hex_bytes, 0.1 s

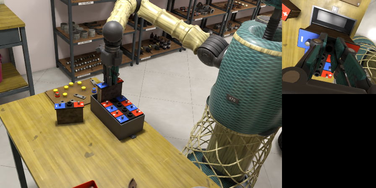R -71 644 1022, 0 100 0, 78 0 63, 19. Base. Camera 835, 6 57 82, 99 -11 0

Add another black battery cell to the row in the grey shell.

80380389D800800800FF8800800800
